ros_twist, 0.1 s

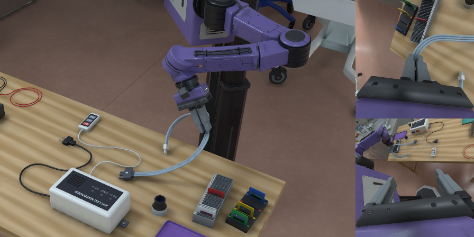R 353 -94 437, 5 79 -61, 87 -33 -36, 94. L 208 546 169, -29 49 -82, 74 -43 -52, 9. Camera 707 1644 1101, -28 -75 -60, -95 30 7

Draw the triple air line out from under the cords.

right_twist: {linear: {x: 0.000, y: 0.000, z: 0.000}, angular: {x: 0.00, y: 0.00, z: 0.00}}
right_gripper: {position: 0.094}
left_twist: {linear: {x: -0.076, y: 0.009, z: -0.150}, angular: {x: -0.41, y: -0.58, z: -0.06}}
left_gripper: {position: 0.007}
